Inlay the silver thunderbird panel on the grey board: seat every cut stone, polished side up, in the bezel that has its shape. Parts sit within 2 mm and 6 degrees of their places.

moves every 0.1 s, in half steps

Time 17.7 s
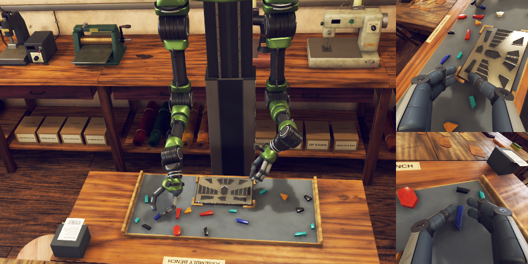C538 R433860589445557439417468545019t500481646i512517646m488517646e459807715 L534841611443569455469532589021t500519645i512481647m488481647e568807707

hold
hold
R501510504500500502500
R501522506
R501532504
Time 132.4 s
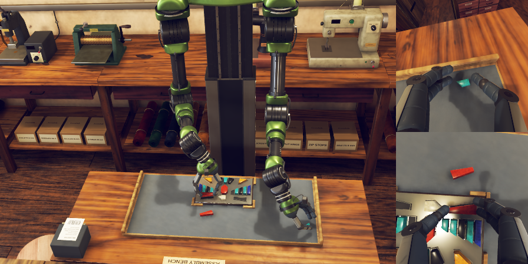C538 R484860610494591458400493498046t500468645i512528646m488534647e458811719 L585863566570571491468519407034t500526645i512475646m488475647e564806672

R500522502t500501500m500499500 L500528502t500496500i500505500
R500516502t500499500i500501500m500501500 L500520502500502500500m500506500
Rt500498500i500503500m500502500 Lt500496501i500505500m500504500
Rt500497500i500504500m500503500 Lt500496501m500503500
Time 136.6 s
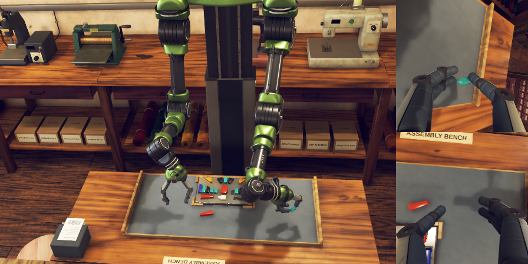C538 R452850592494591458400493498060t500461645i512538647m488538647e456810699 L567849576538585537592463491020t500520645i512484646m488481647e550783639

L491502561577500588500
L488504547555480600500
L481504530531454600500
L473504517515432595500
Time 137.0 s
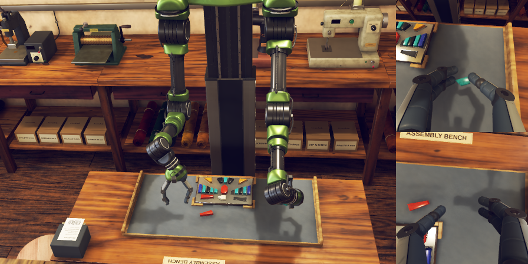C538 R452850592494591458400493498060t500461645i512538647m488538647e456810699 L563850584487577563599517499020t500520645i512484646m488481647e560779632

L464504505507414582500
L458504493505402570500
L453504474494392558500
L450504458486386543500
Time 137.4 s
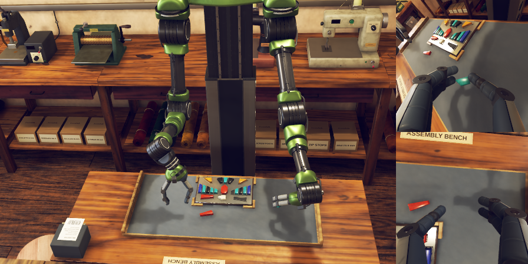C538 R452850592494591458400493498060t500461645i512538647m488538647e456810699 L556851583436562546577549540020t500520645i512484646m488481647e573778632

L447502457485380527500
L446498469492378514500
L443496498506378501500
L442494525523380492500
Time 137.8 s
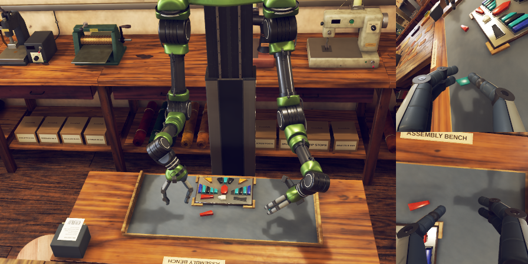C538 R453850592494591458400492498060t500461645i512538647m488538647e456810699 L546851575419556485526558577020t500520645i512484646m488481647e576796652

L443494553538384483500
L446496569547388477500
L453496578552390472500
L461498578551392470500
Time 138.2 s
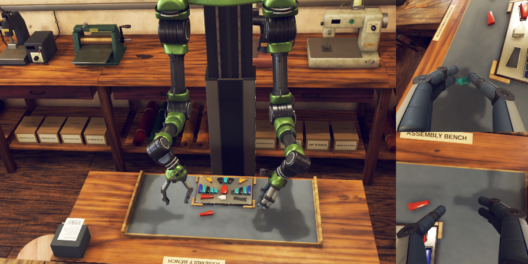C538 R452850592494591458400492498060t500461645i512538647m488538647e456810699 L538851584447573458478536590020t500520645i512484646m488481647e570807676

L471498572548390471500
L475498566544388472500
L479498561538384477500
L478498559533382480500
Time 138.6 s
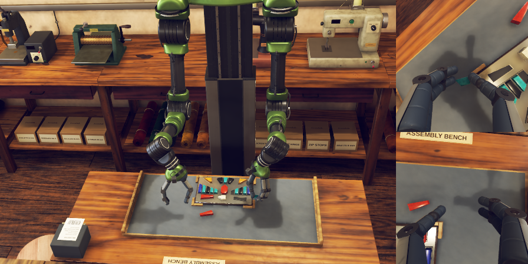C538 R452850592494591458400492498060t500461645i512538647m488538647e456810699 L535852594488589457431524568020t500520645i512484646m488481647e567810690

L478498557528380487500
L476498555523378494500
L471498554520378500500
L465500553516378507500
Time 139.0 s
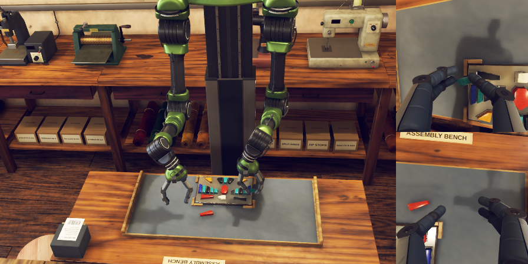C538 R452850592494591458400493498060t500461645i512538647m488538647e456810699 L531852603518594472403522513020t500520645i512484646m488481647e566811696

L456500551511378514500
L452502547503382518500
L454502537488404512500
L460504528476432500500
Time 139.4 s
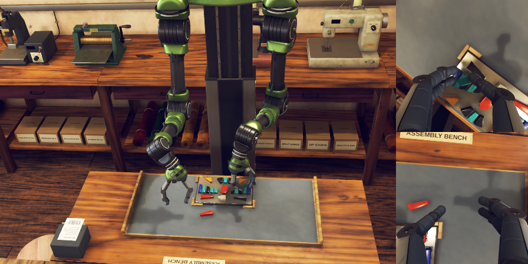C538 R452850592494591458400493498060t500461645i512538647m488538647e456810699 L524852610525596485412516454020t500520645i512484646m488481647e567811700

L473504517477460494500
hold
hold
L500500502
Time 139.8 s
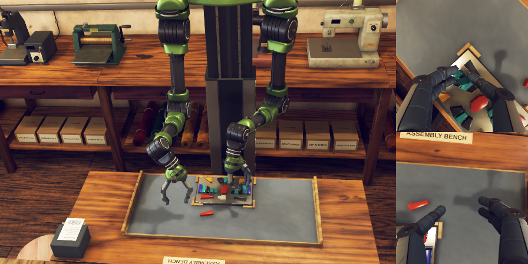C538 R452850592494591458400493498060t500461645i512538647m488538647e456810699 L522852611530594481419514443020t500520645i512484646m488481647e568811703

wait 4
R502498502
hold
hold
R502498502 L508500490493528475500
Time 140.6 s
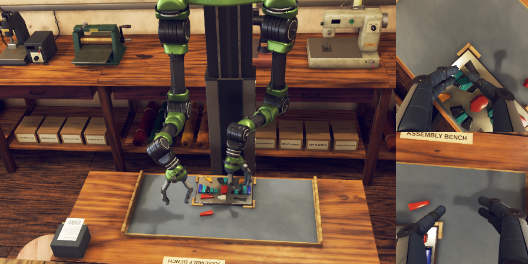C538 R452850592494591458400493498060t500461645i512538647m488538647e456810699 L522853611530593480419514443020t500520645i512484646m488481647e568811703

L519502480487558450500
L525502471483580432500
L526502467482590424500
L524502467484594424500
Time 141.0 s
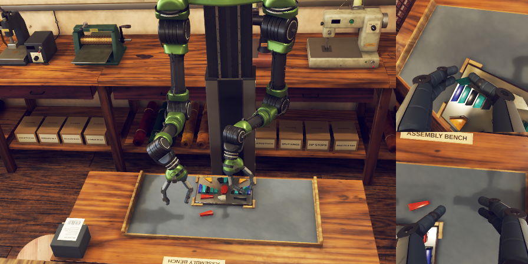C538 R453850592494591458400493498060t500461645i512538647m488538647e456810699 L526853606548576456412542477020t500520645i512484646m488481647e568811702

L517502470484596424500
L494502477488598425500
L470502483491600428500
L453504486495602428500
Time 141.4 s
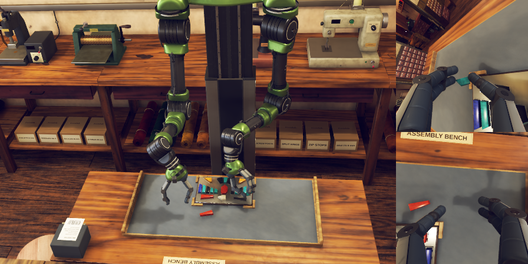C538 R453850592494591458400493498060t500461645i512538647m488538647e456810699 L525853601541552426436575517020t500520645i512484646m488481647e570811705

L447504489497602429500t500498500m500506498
L441504490497602429500
L439504491497602429500
L437502491497602429500
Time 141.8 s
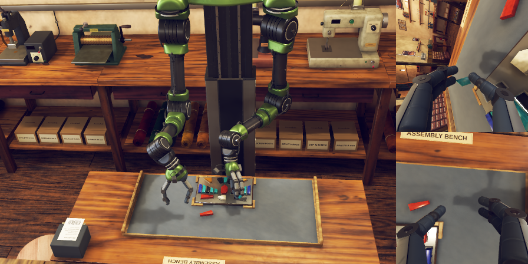C538 R453850592494591458400493498060t500461645i512538647m488538647e456810699 L515853598511540409487591539021t500521646i512484646m488482647e570811705

L437502489499602429500
L437502487499602429500
L439502487499602429500
L450502493501602429500
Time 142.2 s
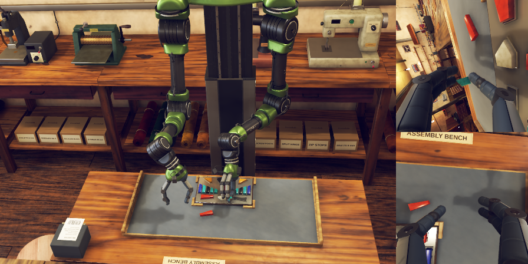C538 R453850592494591458400493498060t500461645i512538647m488538647e456810699 L504854596475542413543585529021t500521646i512484646m488482647e569811704

L461500499505600428500
L483498507511600427500
L499498514517598426500
L510496521520596423500
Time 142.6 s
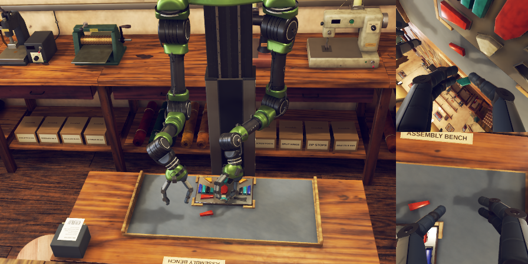C538 R453850592494591458400493498060t500461645i512538647m488538647e456810699 L500854597454562437581558497021t500521646i512484646m488482647e566811701

L514496522520596423500
L516496523522596423500
L516498523522596423500t500496499m500504499
L517498525524594422500
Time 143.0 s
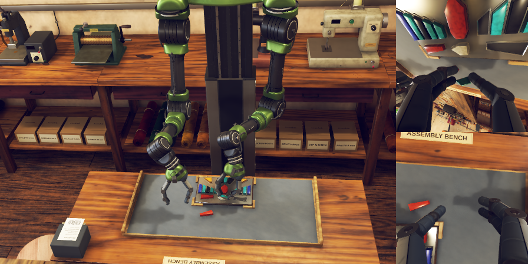C538 R453850592494591458400493498060t500461645i512538647m488538647e456810699 L503854601461587470587523456021t500521646i512484646m488482647e562811695

L517498527524594422500
L515498528524594422500
L517500527524596422500
L515502528522596423500
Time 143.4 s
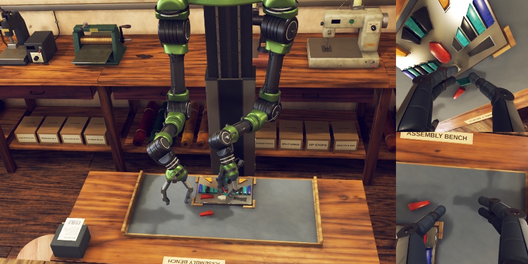C538 R453850592494591458400493498060t500461645i512538647m488538647e456810699 L506855606494600496557500418020t500521646i512484646m488482647e556809689

L515502528522596423500
L514504530522594423500
L514504532522594423500
L514506532522594423500
